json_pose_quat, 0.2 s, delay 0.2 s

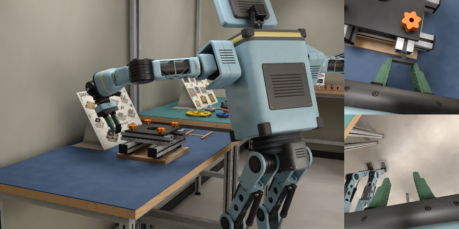R 300 -425 209, -1 -1 -100, 12 -99 0, 48. L 276 621 120, -41 -30 -86, -59 80 0, 39. Base. Camera -1526 1314 525, 86 -47 -17, -48 -88 1
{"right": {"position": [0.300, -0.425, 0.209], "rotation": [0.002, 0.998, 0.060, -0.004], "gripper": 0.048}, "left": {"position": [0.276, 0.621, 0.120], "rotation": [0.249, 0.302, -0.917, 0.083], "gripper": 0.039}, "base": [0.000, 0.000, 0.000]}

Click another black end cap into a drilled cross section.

{"left": {"position": [0.273, 0.619, 0.101], "rotation": [0.247, 0.302, -0.917, 0.082], "gripper": 0.029}}
